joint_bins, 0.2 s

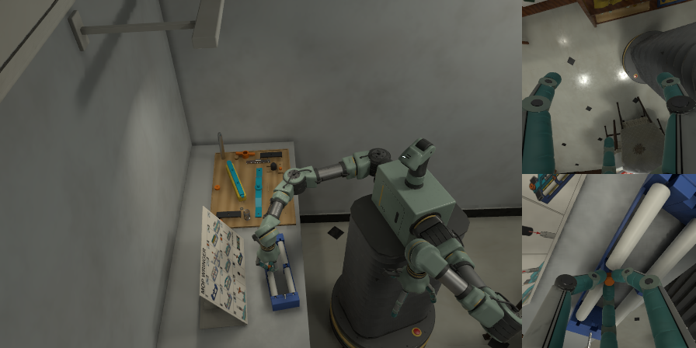R joints 86 12 -91 65 -126 105 29, 600 -62 69, 0 0 -100, -99 17 -1, 10, tips 0 -13 145, 12 6 145, -12 6 145. L joints 153 76 -110 130 -108 145 -88, 254 360 329, 0 0 -100, 0 -100 0, 142, tips 0 82 147, 71 -41 147, -71 -41 147. Torso joints 304. Base. Camera 858 898 1624, -18 -68 -71, -95 31 -6

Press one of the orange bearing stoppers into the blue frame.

128 128 128 129 128 128 128 0 128 128 128 128 128 128 128 128 128 128 128 128 128 128 128 128 255 128 128 128 128 128 128 128 128 128 128 128 128 128
